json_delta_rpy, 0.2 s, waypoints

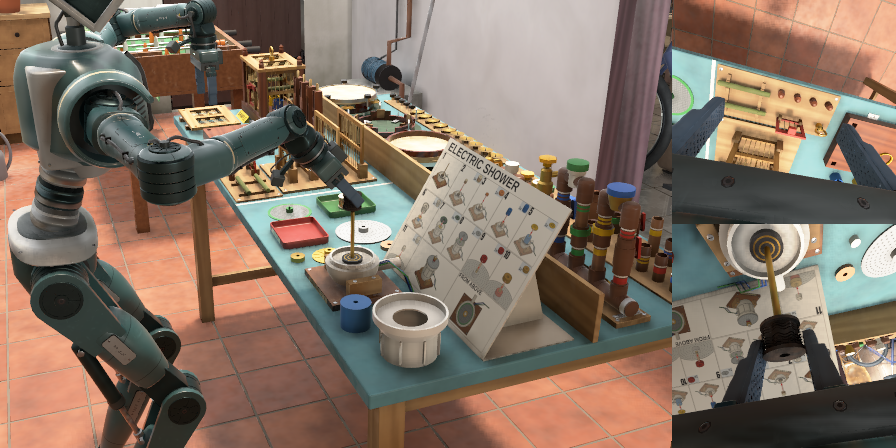R 475 -377 200, 64 -1 -77, 3 100 1, 37. L 360 294 253, 0 0 -100, 0 100 0, 110. Base. Camera -124 -1718 791, 35 84 -41, 92 -39 0

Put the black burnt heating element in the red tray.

{"right": {"position": {"x": -0.6, "y": 24.4, "z": 35.6}, "rotation": {"roll": 0.0, "pitch": -0.2, "yaw": -6.9}, "grip": 0.24}, "left": {"position": {"x": -0.1, "y": -0.2, "z": 0.1}}, "base": {"forward": 0.1, "left": 0.3, "turn_left": 0.0}}
